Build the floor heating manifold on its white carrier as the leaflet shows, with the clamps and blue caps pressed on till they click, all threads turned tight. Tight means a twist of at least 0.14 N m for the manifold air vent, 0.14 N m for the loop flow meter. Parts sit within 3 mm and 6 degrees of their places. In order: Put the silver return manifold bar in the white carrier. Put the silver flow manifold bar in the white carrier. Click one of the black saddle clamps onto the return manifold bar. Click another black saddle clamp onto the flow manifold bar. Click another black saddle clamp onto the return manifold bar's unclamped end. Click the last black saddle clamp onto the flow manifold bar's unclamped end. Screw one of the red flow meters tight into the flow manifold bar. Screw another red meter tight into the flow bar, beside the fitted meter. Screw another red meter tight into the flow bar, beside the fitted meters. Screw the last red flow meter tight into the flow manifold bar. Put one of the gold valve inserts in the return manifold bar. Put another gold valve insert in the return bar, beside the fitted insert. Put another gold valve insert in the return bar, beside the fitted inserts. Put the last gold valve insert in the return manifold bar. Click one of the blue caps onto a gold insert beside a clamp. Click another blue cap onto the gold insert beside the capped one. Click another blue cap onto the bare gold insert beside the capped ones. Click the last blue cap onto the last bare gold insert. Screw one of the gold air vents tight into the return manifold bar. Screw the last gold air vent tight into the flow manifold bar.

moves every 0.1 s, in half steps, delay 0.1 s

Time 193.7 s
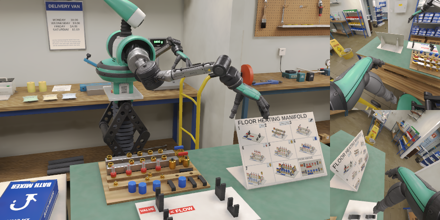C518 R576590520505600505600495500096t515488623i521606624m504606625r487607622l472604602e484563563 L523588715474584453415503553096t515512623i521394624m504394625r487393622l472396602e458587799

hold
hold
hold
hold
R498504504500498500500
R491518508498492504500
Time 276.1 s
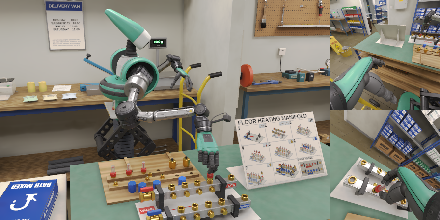C518 R543642515499600500534500406021t515529624i523565625m506565625r490541562l478540556e455609569 L523614715474584453415503553096t515512623i521394624m504394625r487393622l472396602e460617799

R499500498501388497500r500500502l500500502
R499500498502390499500r500500502l500500502
R500500500502390499500r500500502
R502500499502390499500l501499501
R503498498502390499500r500499501
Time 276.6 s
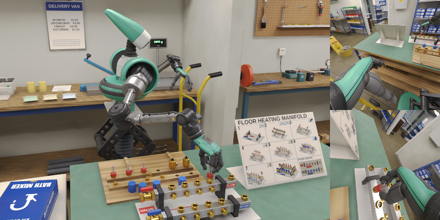C518 R543642515498600499597501477021t515528624i523565625m506565625r490541565l478540559e456608568 L523614715474584453415503553096t515512623i521394624m504394625r487393622l472396602e460617799

R503498501501406497500
R504498502501430497500
R501498502502458499500
R500498500500482500500
hold
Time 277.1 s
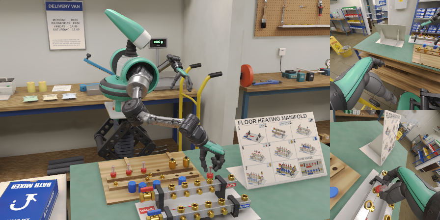C518 R543642515500600499592500540021t515528624i523564625m506565625r490540566l479539559e469602565 L523614715474584453415503553096t515512623i521394624m504394625r487393622l472396602e460617799

hold
R500498500i500499500m500499500
R500498500501502502500t500504500i500495500m500495500
hold
R498498501500504500500i500495500m500495500
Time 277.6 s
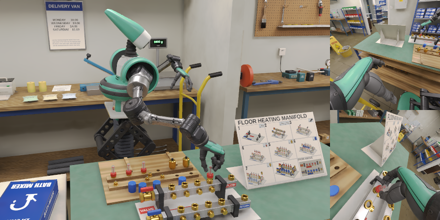C518 R543642515500600499592501539017t515530624i523562625m506562625r490540566l479539559e469602565 L523614715474584453415503553096t515512623i521394624m504394625r487393622l472396602e460617799

R498500501500510500500t500503500i500495500m500495500e483498499
R500500500500520500500t500503500i500495500m500495500e475504502
R497500499500538500500t500503501i500498500m500495500
R497500499500558500500t500501500i500498499m500499499
R497500499500580500500t501505498i499496498m500498498r500500499l500500499
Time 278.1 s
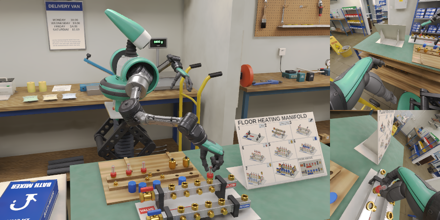C518 R543642515499600499599501514009t515533625i524558626m506558626r490540566l479539559e461605566 L523614715473584453415503553096t515512623i521394624m504394625r487393622l472396602e460618799

R498502501500598500500t501509497i499494498m500495497r500500497l500500497e443540526
R498500501499604498500t502510496i499494498m500493497l501500497
R498500501499606498500t502509497r500500497
R498500501500606500500r500500497l501501498
R498500501500606500500l501500498
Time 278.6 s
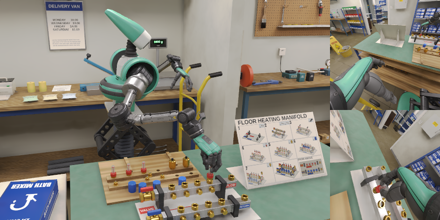C518 R543642515499600500572500430007t515536623i525556625m507558626r490540562l479539556e452611570 L523614715474584453415503553096t515512623i521394624m504394625r487393622l472396602e461618799

R500500500500606500500r500500497l500500498
R500500500498606501500r500501497l500500498
R500500500498606501500
R500498500500606500500m499493497r500501498l500501498e578466480
R500498500500606500500
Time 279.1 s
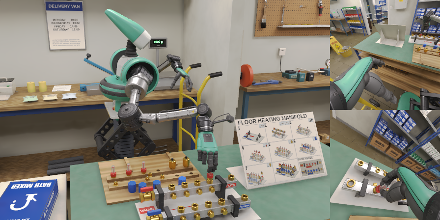C518 R543642515500600500485500401007t515535624i524556625m507557625r490541558l479540553e466608567 L523614715474584453415503553096t515512623i521394624m504394625r487393622l472396602e461618799

R498500501501606502500
R498500501501606502500r500501498l500501499e598452495
R501500502501602502500
R498498501500582500500
R497498499499558498500r499502499l500501499e550448503
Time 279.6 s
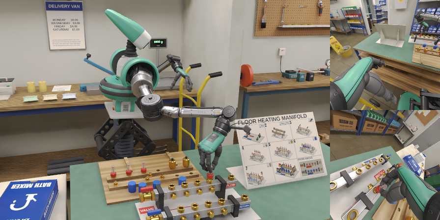C518 R543642515500600500414499449006t516535624i525556625m506557625r490542556l478541551e489596566 L523614715474584453415503553096t515512623i521394624m504394625r487393622l472396602e461618799

R497498499500532500500
hold
hold
hold
R498496501500496500500t501508498i499497499m500497498
R498496501500490500500t500503500i500499500m500499500
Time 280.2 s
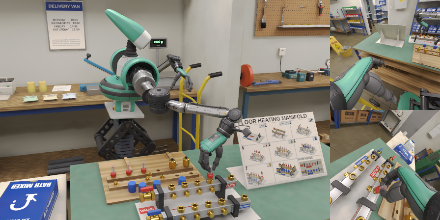C518 R543642515499600500407499463007t515534624i524555625m506556625r489543556l478542551e493591566 L523614715473584453415502553096t515512623i521394624m504394625r487393622l472396602e461618799

R499498503500472500500t500499500i500501500m500501500
R501500502500450500500i500501500m500502500
R501502502502422499500t500498500i500502500m500502500
R498500501502400499500t500498500i500502500m500503500
R497498499499390498500t500496500i500506499m500507500r500499501l500499501e397548501
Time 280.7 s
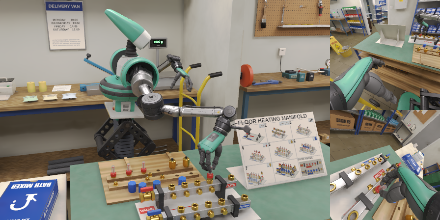C518 R543642515499600500425500434011t516532624i525558626m506558625r489543556l478542551e484599565 L523614715473584453415503553096t515512623i521394624m504394625r487393622l472396602e461618799

R497498499497390499500i500507499r500499502l501497503
R500498500500390500500t500498500i499505500r500498506l501497504
R500500500500388500500r500499504l500500504e415524516
R500500500499388498500r500499507l501500503
R500500500501388497500
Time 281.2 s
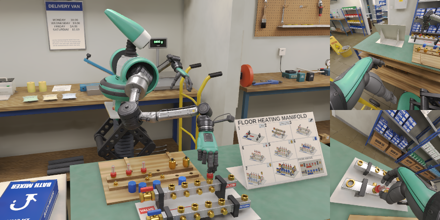C518 R543642515498600500524500403022t515529624i524565625m506565625r490541561l478540555e456609568 L523614715473584453415503553096t515512623i521394624m504394625r487393622l472396602e460618799

R500500500501388497500r500499504l500500502e459502510
R500500500501388497500l500500502
R501500497501390497500r500500501
R502500499502390499500l501500502
R504500499502390499500
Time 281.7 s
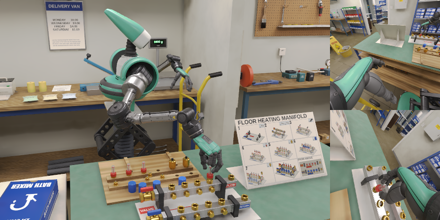C518 R542642515498600499594501467022t515529624i524565625m506565625r490540566l478540558e454608568 L523614715474584453415503553096t515512623i521394624m504394625r487393622l472396602e460617799

R503500501503392498500
R503498501503412498500l500499501
R503496501501440497500
R500498500500468500500
R498500501500486500500
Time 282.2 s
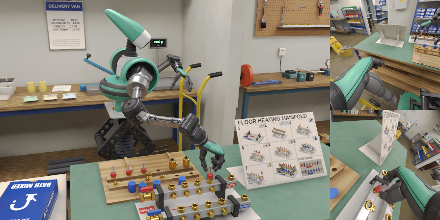C518 R543642515500600499592500540022t515529624i524565625m506565625r490540566l478539560e470601565 L523614715474584453415503553096t515512623i521394624m504394625r487393622l472396602e460617799

hold
hold
hold
R500500500498502501500t500504500i500495500m500495500
R502500499
R500500500500504500500t499504500i500495500m500495500
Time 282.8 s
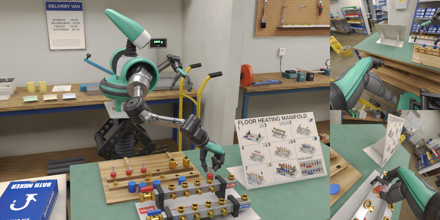C518 R543642515500600499590501543017t516530624i524563625m506563625r490540566l478539560e470601565 L523614715474584453415503553096t515512623i521394624m504394625r487393622l472396602e460617799

R500500500500504500500t499504500i500495500m500495500
R500500500500510500500t500504500i500495500m500495500
R500498500500518500500t500504500i500495500m500495500
R500498500500538500500t500502499i499498499m500499499
R497500499500560500500t501506498i499497498m500498498r500500499l501500499e441526513
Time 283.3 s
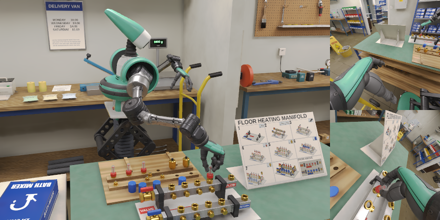C518 R543642515499600499594501533009t515534625i524557626m506557626r490540566l478539560e466604565 L523614715474584453415503553096t515512623i521394624m504394625r487393622l472396602e460617799

R497500499500584500500t502511496i499496498m500496497r500500497l501500497
R498500501499600498500t502512496i499495498e436536523
R499500503499608498500t502510497i498494498m499495498r500500497l501500497
R501500502499612498500i498493498r500500497l501501497
R501500502500612500500
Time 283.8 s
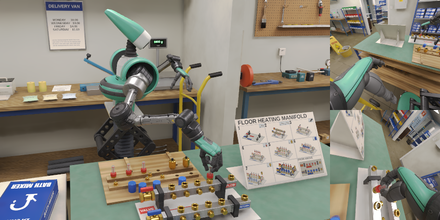C518 R543642515499600499588500453007t514536624i524558625m506557625r490540563l479539556e452610570 L523614715474584453415503553096t515512623i521394624m504394625r487393622l472396602e461618799

R501500502500612500500r500500497l500500498
R501500502500612500500t503509497r500501497l500500498
R500500500500612500500
R500498500500612500500e576476481
R500498500501614502500r500501498l500501498
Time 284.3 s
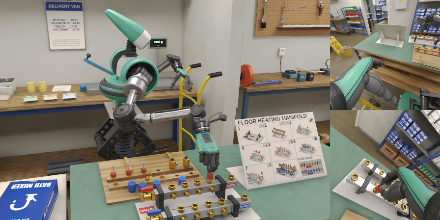C518 R543642515501600500509500400007t514535624i524557625m506556625r490541558l479540553e463609568 L523614715474584453415503553096t515512623i521394624m504394625r487393622l472396602e461618799

R500500500499614503500e600458484
R501500502501612502500
R501500502501608502500t504510497r500501499l500501499
R501500502502602503500e598426502
R500498500502580503500
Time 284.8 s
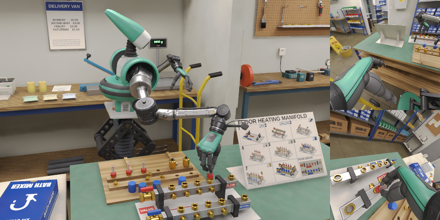C518 R543643515500600499422500437006t514536623i524558626m505556625r490542556l478541551e488597566 L523614715474584453415503553096t515512623i521394624m504394625r487393622l472396602e461618799

R499496498503552501500e551434505
R500498500502534499500e538430506
R497496499500524500500e532428508
R496494498502514499500
hold
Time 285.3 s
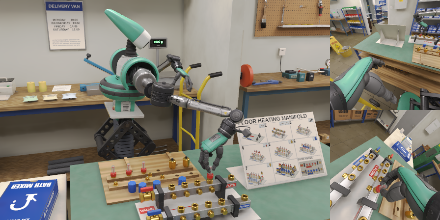C518 R543643515499600499404499472006t515536624i524558626m505556625r490542556l478541551e498581567 L523614715474584453415503553096t515512623i521394624m504394625r487393622l472396602e460618799

R499496498
R499496498500500500500
hold
hold
hold
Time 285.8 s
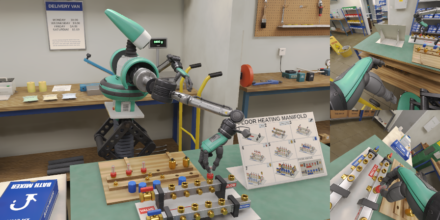C518 R543643515499600500404499473006t514535624i524557626m505556625r490542556l478541551e498580567 L523614715474584453415503553096t515512623i521394624m504394625r487393622l472396602e460617799

hold
Re503494501
Re507482503
Ri498493497m501497499r499501499e511468505 Le498496501
Re511466509
Re515466512 L498500501
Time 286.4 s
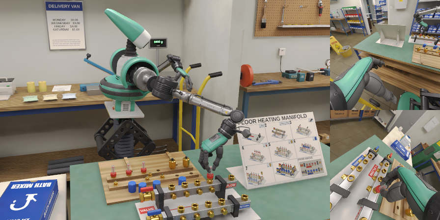C518 R543643515499600500404499472006t514535624i524557625m506556625r490543556l478541551e500575569 L523614715473584453415502553096t515512623i521394624m504394625r487393622l472396602e460617799

Re520464516
Re520468516
Re521472517
Re523472521
Re524474522
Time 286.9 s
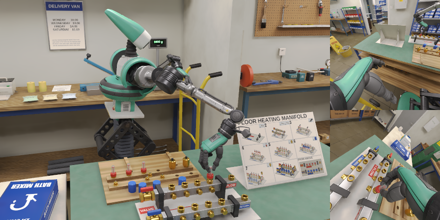C518 R543643515499600500404499473007t515535624i524557625m506556625r490543556l478542551e505567573 L523614715474584453415503553096t515512623i521394624m504394625r487393622l472396602e460617799

Re526480521
Rt501505499i499496499m500498499e521486517
R499494498t499500500i500499500m500499500
R499492498t500499500i500501500m500501500
Rt500499500i500502500m500502500
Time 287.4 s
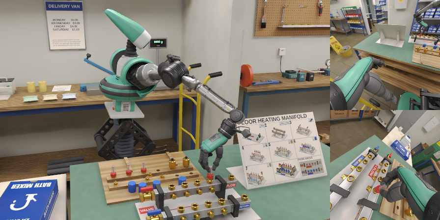C518 R543642515499600500404499473009t514534624i524558626m506556626r490543556l478542551e509564576 L523614715474584453415503553096t515512623i521394624m504394625r487393622l472396602e460617799

R500488500t501499500i500503500m500503500
R500476500t501498500i500503500m500503500
R498458501t501491500i500509500m500511500r500498504l500499503
R498442501t500489500i500511500m500513500r500499504
R498428501t500492500m500510500r500498507l501498506
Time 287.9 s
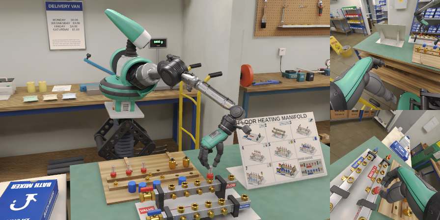C518 R543636515499600500404499473022t515528624i524565626m507565626r490542558l478541552e508559576 L523614715473584453415502553096t515512623i521394624m504394625r487393622l472396602e460617799

R498418501l501499504e494460513
R499416503r500500504
R501422502r500500502l500500502
R501438502r500500502
R500456500l500500502
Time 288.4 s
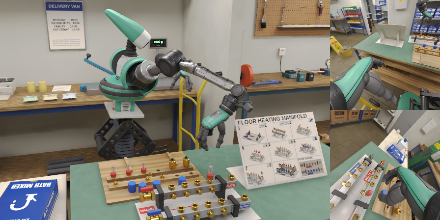C518 R543616515500600500404500473035t515522624i524572626m507572626r490541564l478539558e506551579 L523614715474584453415503553096t515512623i521394624m504394625r487393622l472396602e460617799

R500474500r500500502
Rl501500501
R500498500
hold
hold
